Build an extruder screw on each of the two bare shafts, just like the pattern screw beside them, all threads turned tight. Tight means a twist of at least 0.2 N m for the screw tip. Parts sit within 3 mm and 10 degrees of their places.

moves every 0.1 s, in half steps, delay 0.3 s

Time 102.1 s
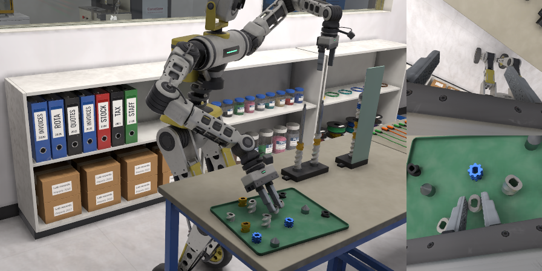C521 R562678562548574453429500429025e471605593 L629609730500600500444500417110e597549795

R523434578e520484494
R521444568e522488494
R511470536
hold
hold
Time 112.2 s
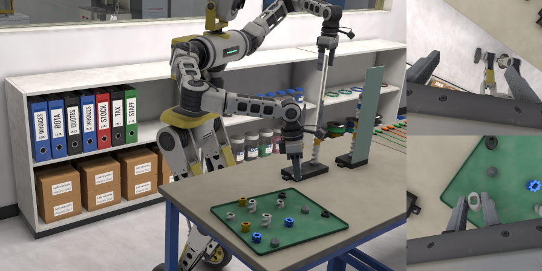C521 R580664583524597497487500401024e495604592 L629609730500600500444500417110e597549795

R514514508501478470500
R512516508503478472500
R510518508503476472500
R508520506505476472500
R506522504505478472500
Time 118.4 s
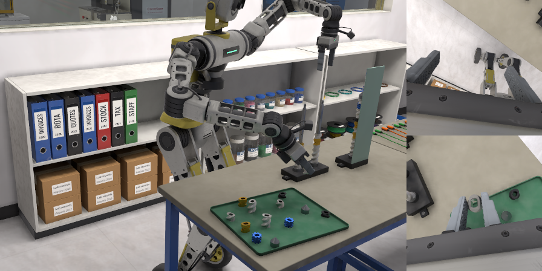C521 R590654588565574515523499403024e484607592 L629609730500600500444500417110e597549795

R514422516500536500500
R510426524500536500500
R507430530500536500500
R501436538502536500500e524472498
R495444546502536500500
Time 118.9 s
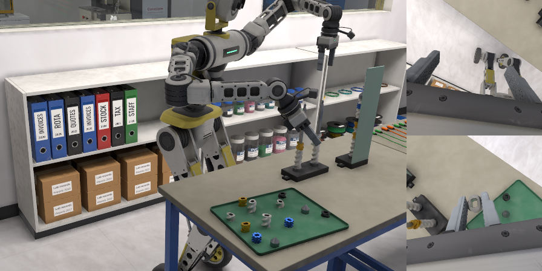C521 R594633591567574493490499400024e486599591 L629609730500600500444500417110e597549795

R489454556500536500500
R483460562500536500500
R477468568502536500500
R471476573502536502500
R468484579500536502500
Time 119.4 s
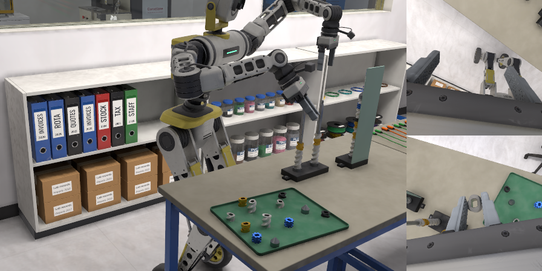C521 R592618605561574471458500409024e494593591 L629609730500600500444500417110e597549795

R466490583500534500500e574476521
R470498579500530500500e570466523
R475504568500524502500e562456525
R483506552502516502500e546456525
R491506534502510502500e528466517
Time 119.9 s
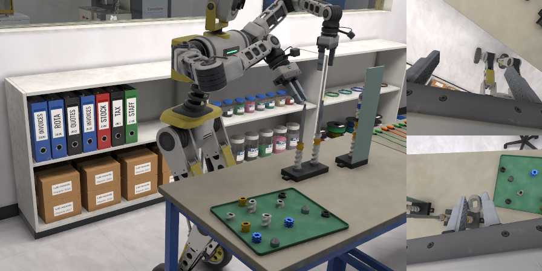C521 R583614625550574454432500427024e512587595 L629609730500600500444500417110e597549795

R494504516e514478512
R498502506
hold
hold
R532502505500502500500e520480516
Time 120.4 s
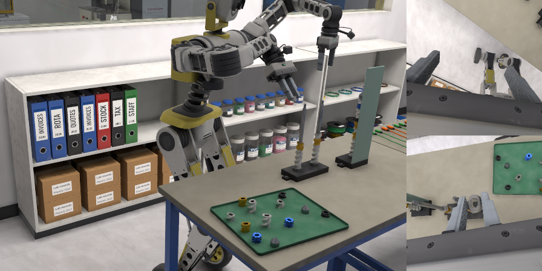C521 R581615633545574450426500433024e519579599 L629609730500600500444500417110e597549795

R560504511500504500500e537460529
R558506513e535464529
R538508509e524482522
R518510504500500498500
R506512500
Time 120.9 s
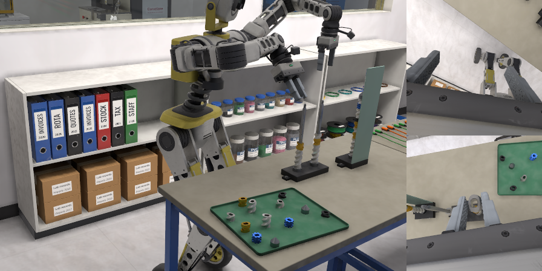C521 R590616635543575449425499434024e525573604 L629609730500600500444500417110e597549795

R502518500
R500522500
R500528500
R500534500
R500544500
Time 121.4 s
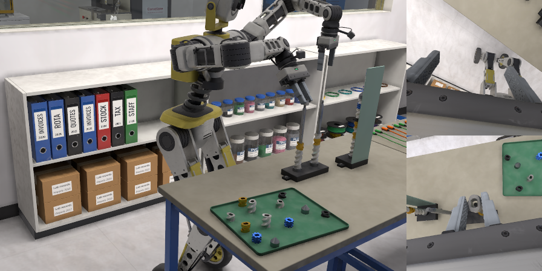C521 R592620636544574449425500434024e527574605 L629609730500600500444500417110e597549795

R498554500
R500566500
R500574500
R500580500
R500578502e508536502
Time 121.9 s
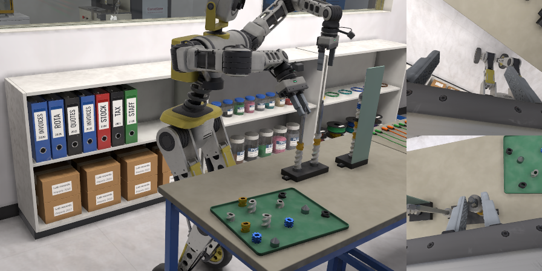C521 R592633636544574449425500434024e528582604 L629609730500600500444500417110e597549795

R500564502
R500548500
R498532500
R500518500
hold
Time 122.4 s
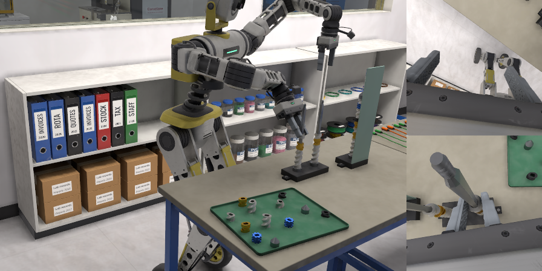C521 R593651636544574449425500434024e531591605 L629609730500600500444500417110e597549795

hold
hold
R500500500500500500512
hold
hold
hold
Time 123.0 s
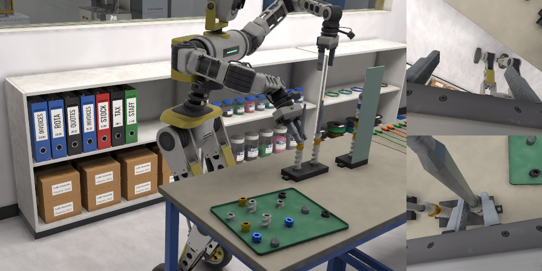C521 R593654636544574449425500434026e531593606 L629609730500600500444500417110e597549795

R494494506
R482484518
R466470523
R450460519
R438454495500502502500
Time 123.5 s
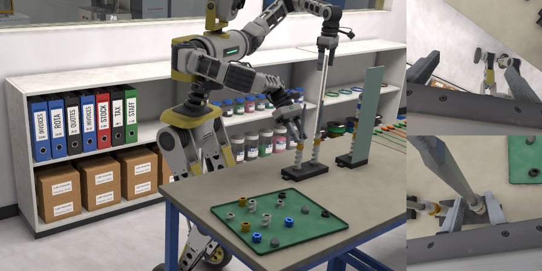C521 R591653637544574449425500434036e531593606 L629609730500600500444500417110e597549795

R433448465502504502500e437462459
R437448441506504506500e409458450
R443452427514504512500e385466450
R448462419520504518500e371474456
R452474413522504520500
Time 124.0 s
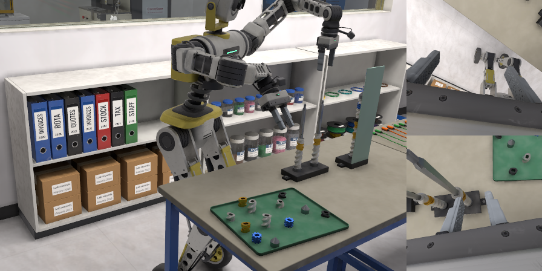C521 R575640633542576450424500435036e518585598 L629609730500600500444500417110e597549795

R456484409522504520500
R458496407522504518500
R462506405520504516500
R464518405516504514500
R466526405512502510500
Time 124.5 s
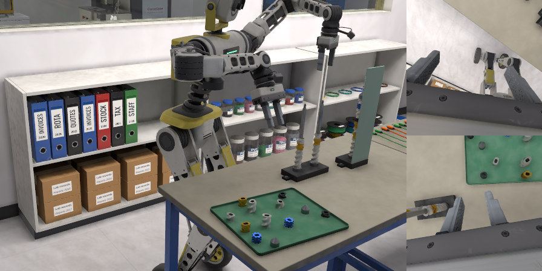C521 R563633610527590466421500438036e486582591 L629609730500600500444500417110e597549795

R466536407508502506500
R468542407500504502500e460510507
R470548409494504498500
R474550410488504492500
R472558413484504488500
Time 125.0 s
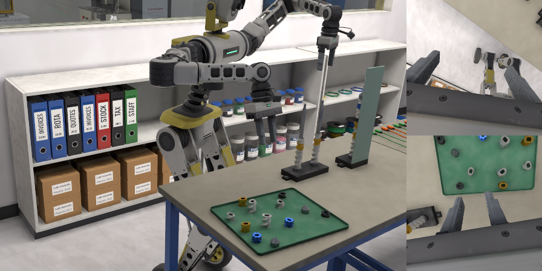C521 R553641584519595475420500441036e471587592 L629609730500600500444500417110e597549795

R474560414478504484500
R474562416474504483500
R474564418474504481500
R472564421474504481500
R473558427476502484500
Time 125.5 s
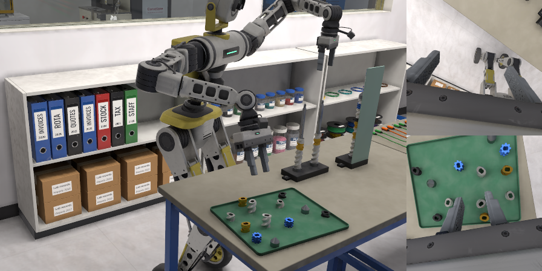C521 R547655563526589462418500443036e463591593 L629609730500600500444500417110e596549795

R475548436482502488500
R479536450
R485524464496500496500
R492512480
R496504492
